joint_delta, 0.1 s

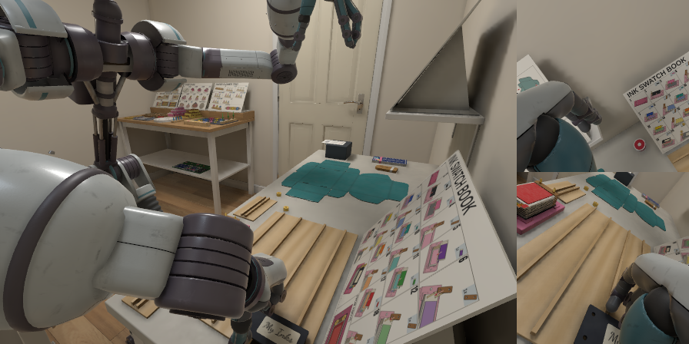R joints 93 47 -90 80 117 -56 -72, 735 -202 22, -1 2 -100, -1 100 2, 34, tips 23 21 139, 23 96 140, 9 54 92. L joints 102 53 -46 118 68 -105 51, 660 240 496, 0 0 -100, -100 0 0, 119, tips 22 14 152, 30 -130 154, 6 -130 154. Torso joints 483. Base. Camera 906 -455 412, -51 78 -36, 84 54 -2

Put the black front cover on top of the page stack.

R495498501496499503496501t500500500i500500500m500500500 B500500500
